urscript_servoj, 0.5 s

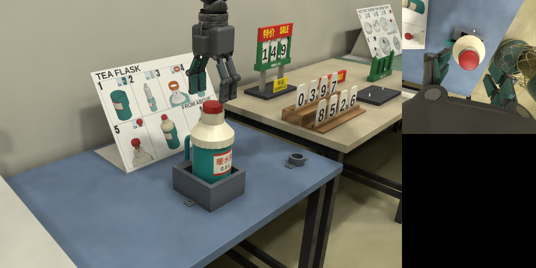R joints 144 40 46 106 -53 -78 146, 687 -216 278, 0 0 -100, -98 18 0, 80. Torso joints 461. Camera 270 486 546, 49 -77 -42, -84 -54 0
servoj([2.5047, 0.7002, 0.8025, 1.8445, -0.9309, -1.3655, 2.5488])
rq_move(73)
set_torso([0.461])

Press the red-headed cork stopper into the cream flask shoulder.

servoj([2.5467, 0.6852, 0.8348, 1.7779, -0.8794, -1.4520, 2.5175])
